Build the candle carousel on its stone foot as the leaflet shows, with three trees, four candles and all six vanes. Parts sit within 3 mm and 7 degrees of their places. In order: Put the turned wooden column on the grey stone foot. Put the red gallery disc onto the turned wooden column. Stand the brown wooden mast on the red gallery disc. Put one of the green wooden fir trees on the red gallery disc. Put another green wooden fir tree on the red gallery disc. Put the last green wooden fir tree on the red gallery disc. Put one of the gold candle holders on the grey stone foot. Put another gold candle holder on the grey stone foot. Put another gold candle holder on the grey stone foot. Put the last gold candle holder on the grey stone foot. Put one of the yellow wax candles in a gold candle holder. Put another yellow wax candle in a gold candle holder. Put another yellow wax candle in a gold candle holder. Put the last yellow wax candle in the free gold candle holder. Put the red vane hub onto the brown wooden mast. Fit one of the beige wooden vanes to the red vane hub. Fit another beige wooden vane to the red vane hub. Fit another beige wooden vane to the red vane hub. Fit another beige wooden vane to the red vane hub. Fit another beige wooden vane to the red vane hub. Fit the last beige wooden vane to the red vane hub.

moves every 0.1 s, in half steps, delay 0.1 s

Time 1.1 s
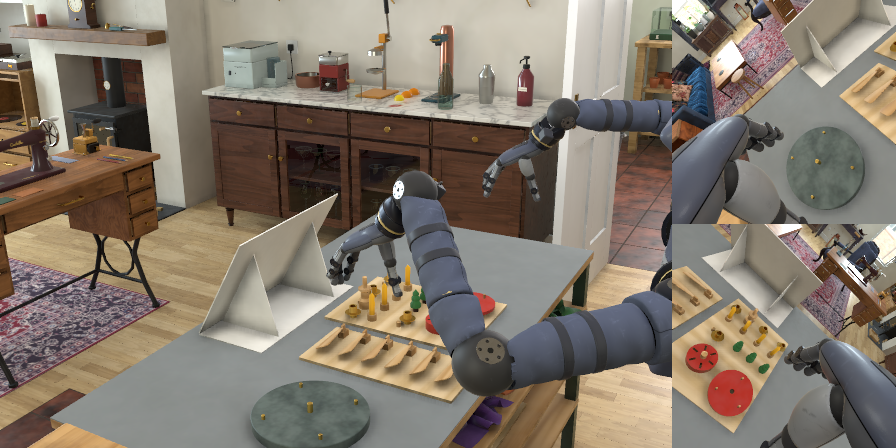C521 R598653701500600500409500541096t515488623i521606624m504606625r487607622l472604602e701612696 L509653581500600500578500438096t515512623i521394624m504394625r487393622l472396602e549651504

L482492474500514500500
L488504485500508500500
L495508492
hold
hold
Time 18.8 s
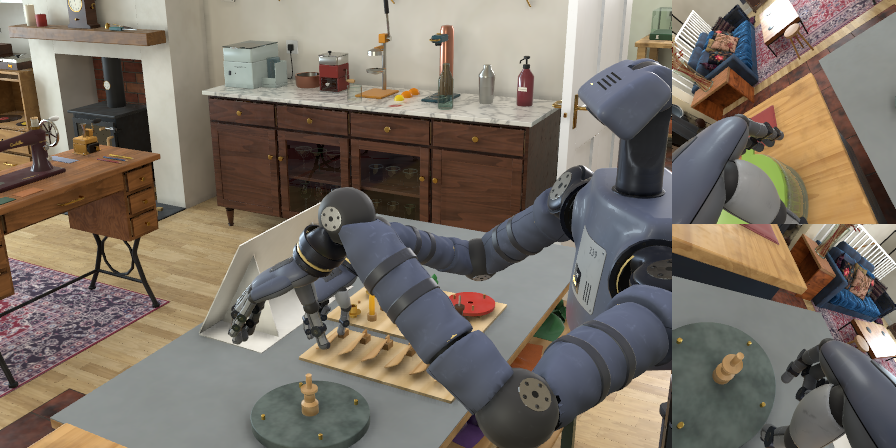C521 R491693619494600499405494470032t515514625i515579625m506544574r490540565l478539560e578678668 L477636502500600500594500465096t515512623i521394624m504394625r487393622l472396602e548635449

R551496599499514497500
R553500600501516498500
R555502599501516498500
R558504598501514498500e592458551
R561506595501514498500e595456543
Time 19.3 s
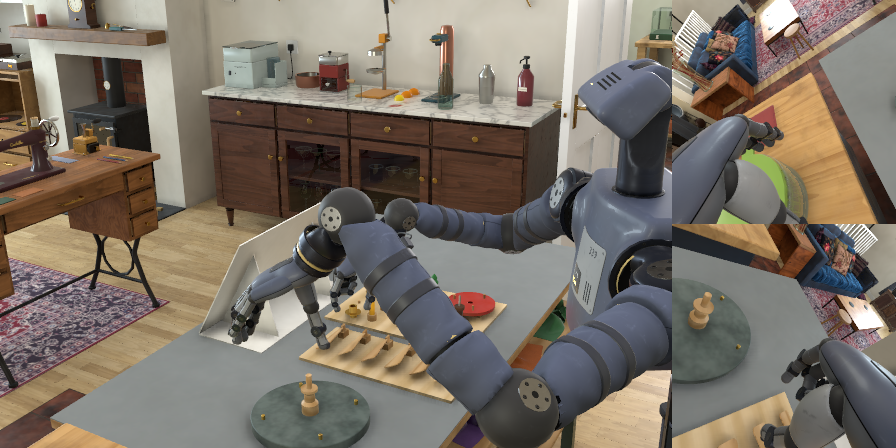C521 R504693643495600499402495482032t515514625i515579625m506544574r490540566l478539560e596670681 L477636502500600500594500465096t515512623i521394624m504394625r487393622l472396602e548635449

R563508591501516498500e597458533
R566508588501516498500e595478513
R571510585499514497500e594508492
R576514583499514497500
R579516582501516498500
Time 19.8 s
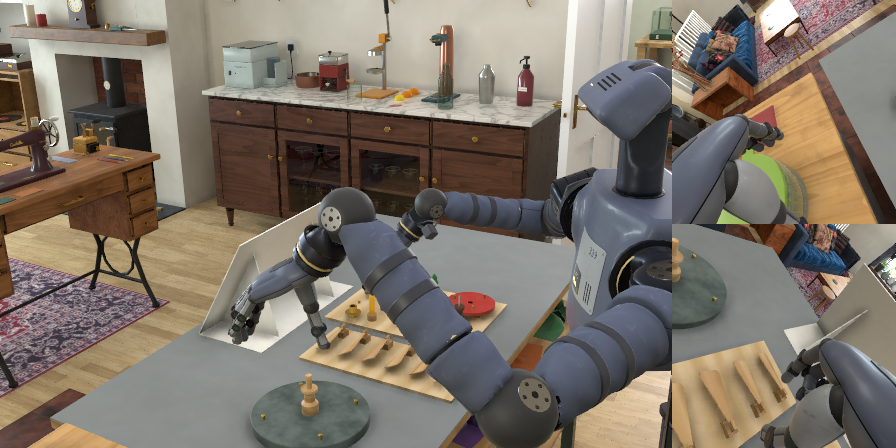C521 R523695668496600499400496496032t515514625i515579625m506544574r490540566l478539560e626666685 L477636502500600500594500465096t515512623i521394624m504394625r487393622l472396602e548635449

R581516581501516496500
R585518578501516496500
R586520574501516496500
R589522571501516498500
R591526567501514498500
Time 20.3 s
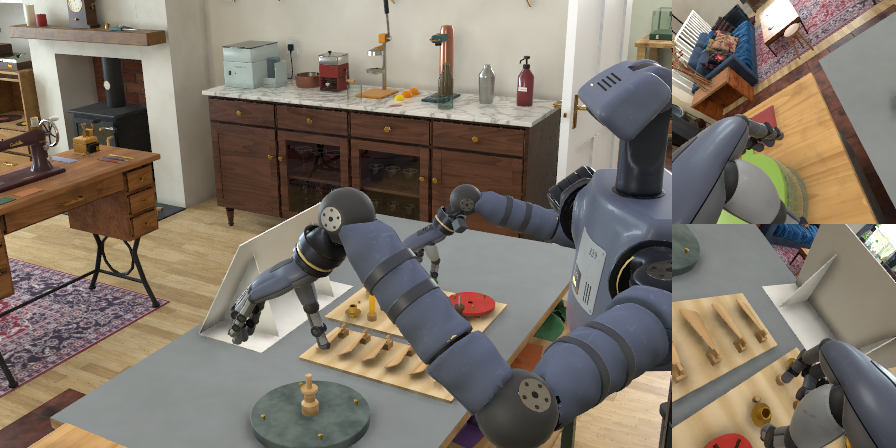C521 R543699686497600500400497509032t515514625i515579625m506544574r490540566l478539560e643672676 L477636502500600500594500465096t515512623i521394624m504394625r487393622l472396602e548635449

R591528565499514497500
R588530562499514497500
R587536559501514498500
R583542554501512498500
R573548546501508498500
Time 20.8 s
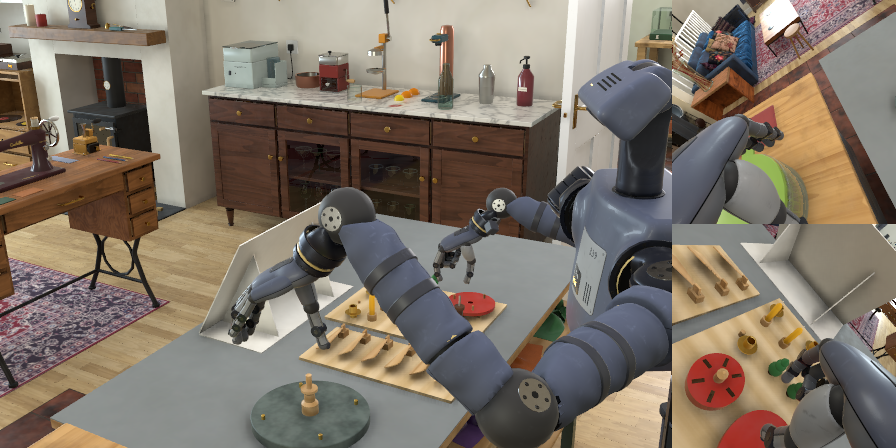C521 R567707703498600500402498522032t515514625i515579625m506544574r490540566l478539560e659675663 L477636502500600500594500465096t515512623i521394624m504394625r487393622l472396602e548635449

R553550534501506498500
R534550523
R517540512
R505526504
R501514498
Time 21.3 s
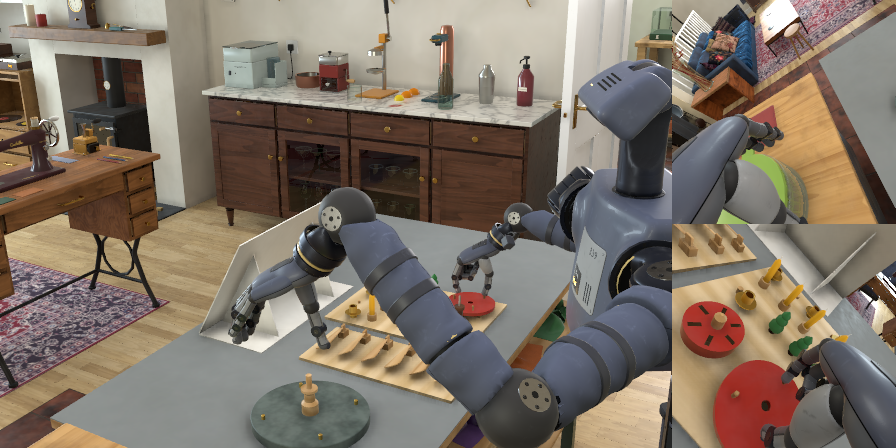C521 R578719710498600500403498525032t515514625i515579625m506544574r490540566l478539560e663677656 L477636502500600500594500465096t515512623i521394624m504394625r487393622l472396602e548635449

R501504498
hold
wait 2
Rt500496500i500506500m500501503r500500501
R500500500t500481500i501522497m499506516r499500510l501499503
Rt499465494i503534492m498536538r497516536l500504524
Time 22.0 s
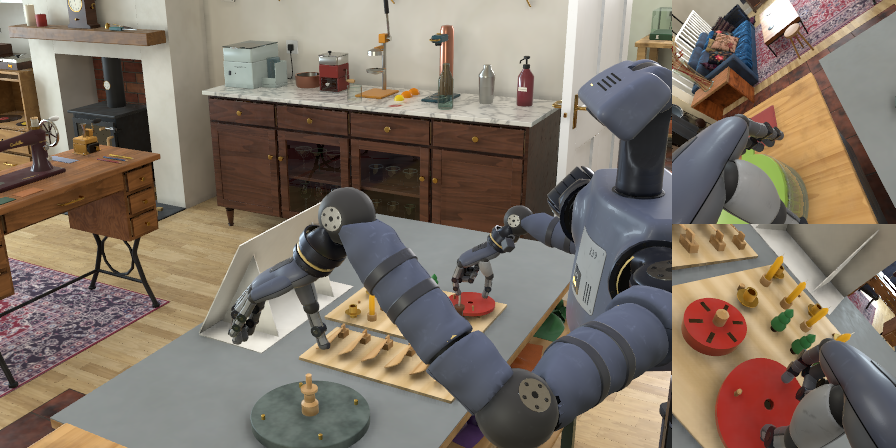C521 R578720710499600501403499525034t515514625i515580625m506544575r490540566l478539560e663678655 L477636502500600500594500465096t515512623i521394624m504394625r487393622l472396602e548635449

Rt500459485i505537486m498568534r496557547l495533544
Rt501468482m499578513r497584527l490574529
Ri503516490r499566503l491577501
Ri501508494r502531492l495548482
Rt500499498r501514492l501516487
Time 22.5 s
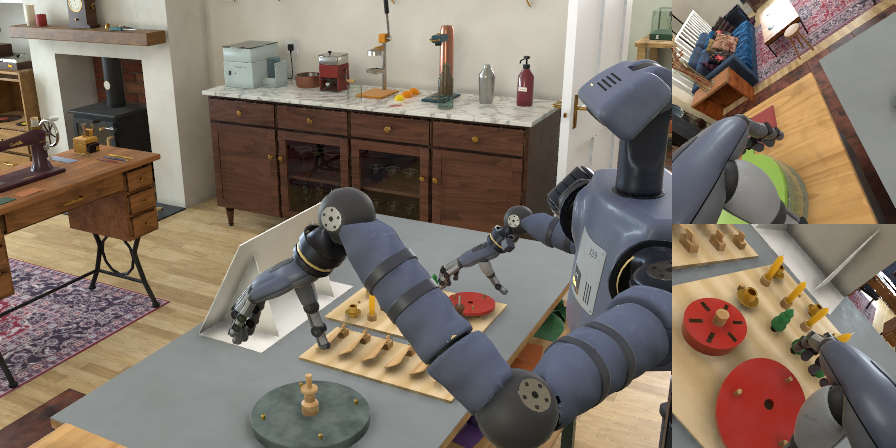C521 R578720710499600501403499525096t515465608i520625610m504625611r486617612l470606600e663678655 L477636502500600500594500465096t515512623i521394624m504394625r487393622l472396602e548635449

Rt500502502i500498502m500498502r501505498l502504495
R500508500t500502501i500499501m500499500r500502500
R500520500t500501501i500499501m500498501r500499501l500502498
R500536500t500503502i500499501r500499501
R500546500t500506504i500497502m500498501
